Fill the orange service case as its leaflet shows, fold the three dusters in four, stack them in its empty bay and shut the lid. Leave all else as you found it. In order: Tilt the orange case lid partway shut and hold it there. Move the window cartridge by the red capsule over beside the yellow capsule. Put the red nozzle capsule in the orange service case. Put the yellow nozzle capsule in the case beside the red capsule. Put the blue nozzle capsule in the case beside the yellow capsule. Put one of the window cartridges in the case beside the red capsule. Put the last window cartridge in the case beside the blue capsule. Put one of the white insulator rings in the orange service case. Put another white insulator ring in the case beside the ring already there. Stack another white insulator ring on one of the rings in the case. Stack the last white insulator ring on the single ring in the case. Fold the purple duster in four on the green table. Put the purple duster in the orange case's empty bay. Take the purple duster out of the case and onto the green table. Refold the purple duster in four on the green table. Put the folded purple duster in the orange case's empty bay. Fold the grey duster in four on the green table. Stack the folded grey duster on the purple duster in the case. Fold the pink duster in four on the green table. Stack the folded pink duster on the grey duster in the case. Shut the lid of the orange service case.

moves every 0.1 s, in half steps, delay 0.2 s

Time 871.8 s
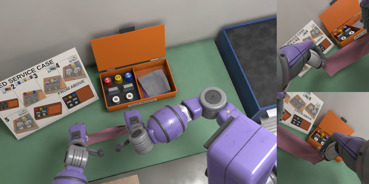C566 R491783340497599513476487596000t515543622i521557625m504556624r488553622e566739344 L443783328496599514524514404000t516458622i521443625m504443625r488447622e448728224

hold
hold
hold
hold
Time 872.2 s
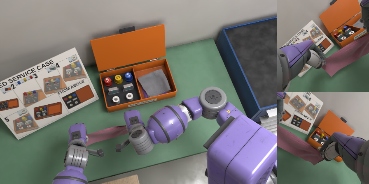C566 R491783340497599513476487596000t515543622i521557625m504556624r488553622e566739344 L443783328496599514524514404000t516458622i521443625m504443625r488447622e448728224

R516492513504500499500 L516492513504500499500
R534482527508500501500 L531484527508500501500
R543480533510498503500 L541480534510500503500
R541480534510500503500 L541478534510500503500
R539482534511500502500e537484525 L539482534511500502500
